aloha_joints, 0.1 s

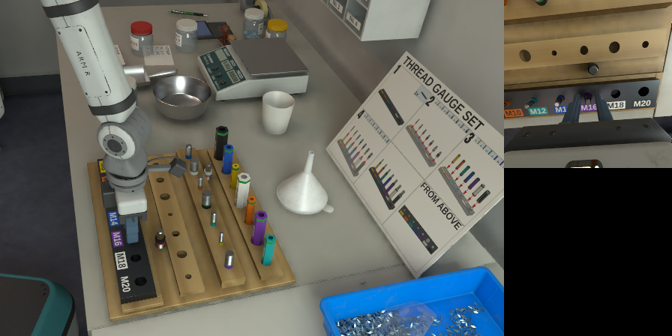R joints 10 42 119 0 19 -32, 503 -82 51, 0 0 -100, 37 -93 0, 27. Torso joints 518. Base. Camera 694 -756 782, 2 77 -63, 99 6 10
[0.183, 0.730, 2.083, 0.004, 0.330, -0.566, 0.24, 0.518, 0.000, 0.000, 0.000]

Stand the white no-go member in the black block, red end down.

[0.183, 0.722, 2.084, 0.004, 0.337, -0.566, 0.24, 0.518, 0.000, 0.000, 0.000]
